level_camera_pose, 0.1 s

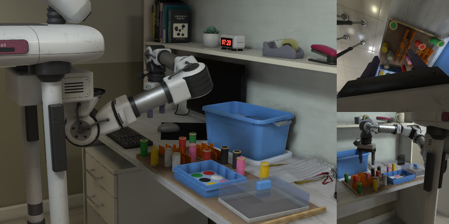R -42 375 1690, 0 100 0, 49 -1 87, 78. Base. Camera 579, 0 22 98, 100 -1 0
R489594673500600500549499587078 B500500500

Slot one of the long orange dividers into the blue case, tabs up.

R493599675500600500562499578074
